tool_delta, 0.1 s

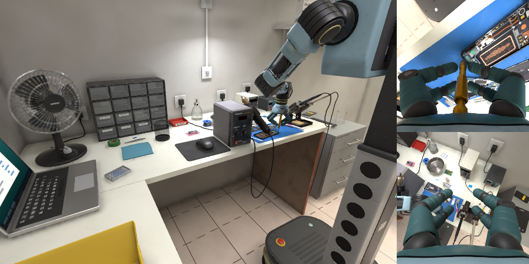R 574 46 1217, -51 77 39, 62 0 79, 35, tips 19 -26 131, 19 26 131, -19 26 131, -19 -26 131. L 451 426 1083, 0 100 0, -100 0 9, 14, tips 19 15 109, 19 -15 109, -19 -14 108, -19 14 108. Base. Camera 1214, -1 39 92, 100 2 0

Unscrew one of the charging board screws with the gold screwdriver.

R500500500500500500499t500500500m500500500r500499500 L505489503500500575499t500499500i500501500m500499500r500501500 B500500500
